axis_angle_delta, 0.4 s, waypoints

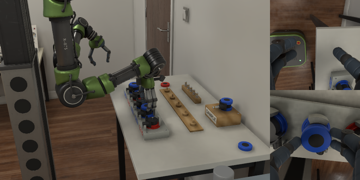R 391 -92 923, 0 0 -100, 22 -97 0, 47, tips 0 -32 146, 12 33 147, -12 33 147. L 247 448 973, 14 -1 -99, 99 -8 14, 61, tips 0 40 145, 12 -39 147, -12 -39 146. Base. Camera 107 -1292 1510, 18 91 -39, 98 -20 -3

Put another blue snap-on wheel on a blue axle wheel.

right position: -0.1 -0.1 -0.4; gripper: 4.5; thumb: 0.0 0.1 0.0; index: 0.0 -0.2 0.0; middle: 0.0 -0.2 0.0
left position: 0.0 0.0 0.0; gripper: 6.2; thumb: 0.0 0.0 0.0; index: 0.0 0.0 0.0; middle: 0.0 0.0 0.0
base: 0.0 0.0 0.0
